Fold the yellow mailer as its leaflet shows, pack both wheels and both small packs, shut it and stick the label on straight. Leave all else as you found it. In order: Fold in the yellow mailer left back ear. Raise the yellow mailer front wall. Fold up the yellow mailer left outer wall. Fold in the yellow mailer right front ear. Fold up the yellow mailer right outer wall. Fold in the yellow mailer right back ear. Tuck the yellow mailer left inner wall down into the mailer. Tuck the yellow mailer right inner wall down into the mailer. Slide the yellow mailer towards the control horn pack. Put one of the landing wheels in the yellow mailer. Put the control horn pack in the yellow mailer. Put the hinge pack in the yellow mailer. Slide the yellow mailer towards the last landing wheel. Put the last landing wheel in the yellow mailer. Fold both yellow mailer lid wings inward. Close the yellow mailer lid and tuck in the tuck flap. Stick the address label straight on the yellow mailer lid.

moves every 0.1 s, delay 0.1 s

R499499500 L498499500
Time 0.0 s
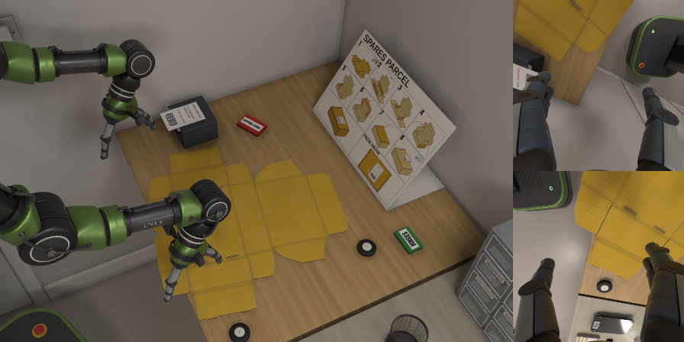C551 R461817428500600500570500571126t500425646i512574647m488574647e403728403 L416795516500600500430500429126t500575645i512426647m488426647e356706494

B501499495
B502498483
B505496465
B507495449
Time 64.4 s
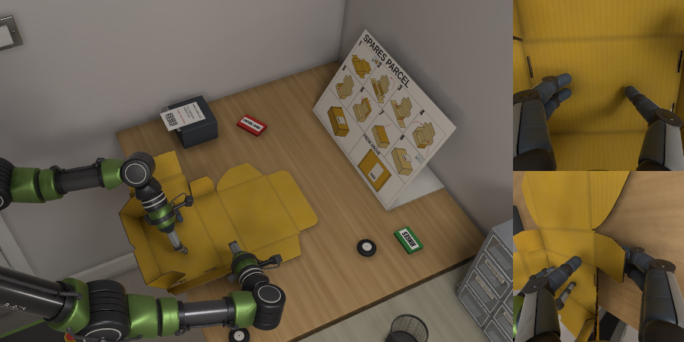C551 R489832444487580559541558430048t500467645i512533647m488532647e425768381 L449836470526596511530503405076t500547645i512454646m488453645e343784472

Lm500501502
Ri500498500 Lt500501501
Lm500502502
Ri500497500 Lt500502501m500502503
hold
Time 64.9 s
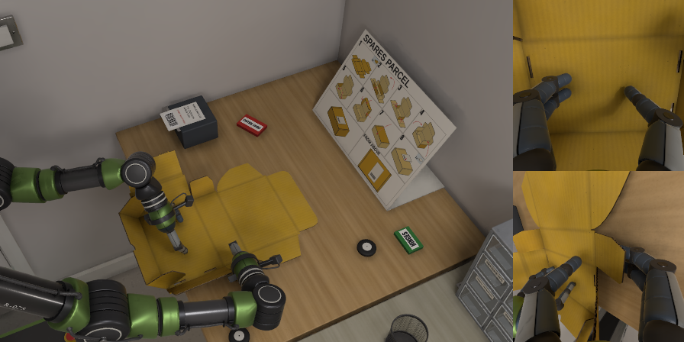C551 R489832444486580559541558430048t500467645i512533647m488532647e425768381 L449836470526596511530503405076t500547645i512454646m488453645e344784472

R501500501
hold
Lt500502501m500502502
R501500501
hold
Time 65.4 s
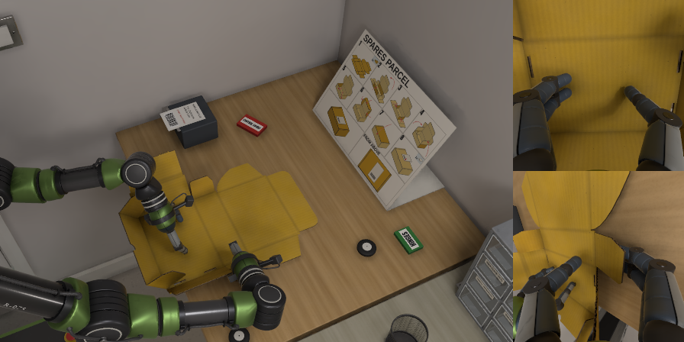C551 R489832444486580559541558430048t500467645i512532647m488532647e425768382 L449836470525596511530503405076t500547645i512454646m488453646e344784472

Lt500503501
R501500501
R501496504498500503500t500505500i500499500m500495500 Lm500503502
R500489511493500507500i500499500
R499485516487500509500t500505500i500499500m500495500
R498486519481500508500t500505500i500499500m500501500
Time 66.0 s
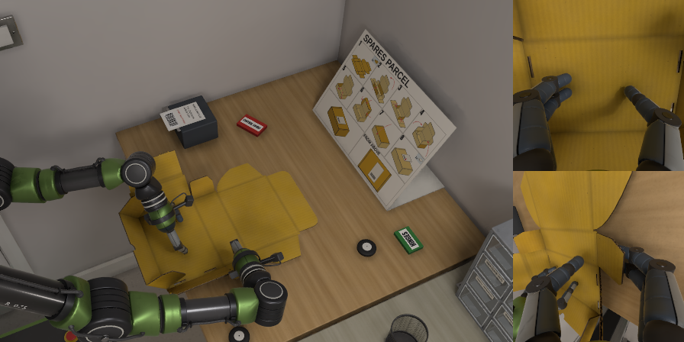C551 R489830446483581556538557428043t500471645i512532647m488529647e426767382 L449836470525596511530503405076t500547646i512454646m488453646e344784472

R496491519477500504500t500503499i500497499m500496499
R496495518475499502500t500512496i500489498m500489497 Lt500503500
R496498517475499500500t500521491i500481495m500479494
R496500517475498499500t500526488i500478493m500476492
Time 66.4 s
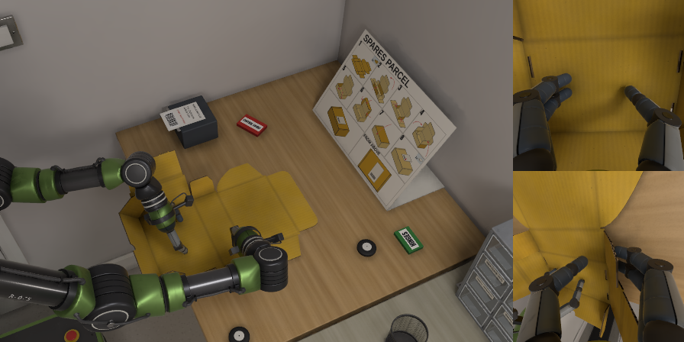C551 R488828451479591534536540416029t500479643i512525645m488525646e427765388 L449836470525596511530503405076t500547646i512454646m488454646e344784472

R495502516475498499500t500515494i500487496m500484495
R495502516475497499500t500483508i500509504m500511504
R494502517476497499500t500477510i500513506m500515506
R492503520480497499500t500477508i500514505m500516505 Lt500503501
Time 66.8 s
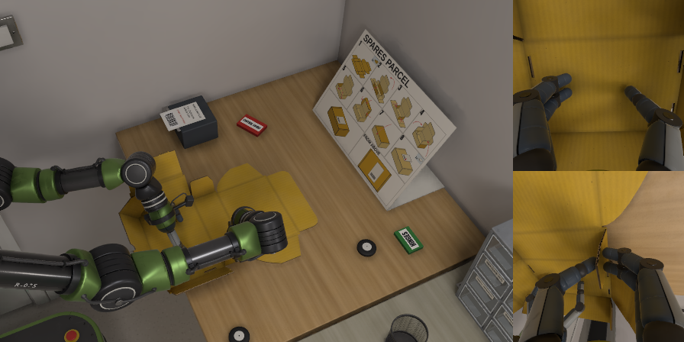C551 R486828455479597508539516409013t500487642i512517644m488517644e429761397 L449836470525596512530504405076t500547645i512454646m488454646e344784472

R494503514t500492502i500509503m500507502
R501502498500499500500t500500499i500505501m500499500
R508502484510500501500t500503499i500501500m500496499 Lm500502502
R512502477517501502500i500498500
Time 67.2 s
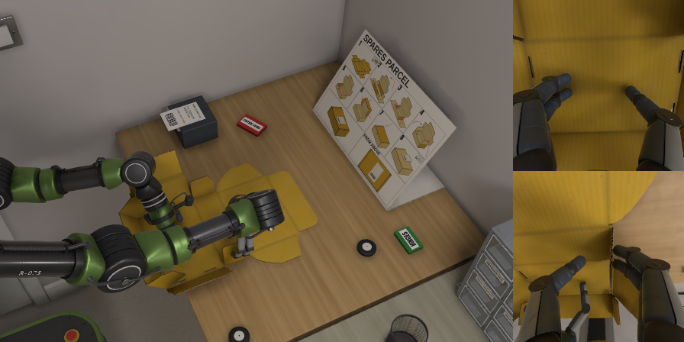C551 R485829458479598496541504409038t500474646i512529648m488527648e431756404 L449836470525596511530503405077t500548646i512454646m488454646e344784472

R512504477520501502500i500495499m500496499
R512504480521501502500m500497499
R509504484518500502500m500497499 Lm500502502
Ri500498499m500499500
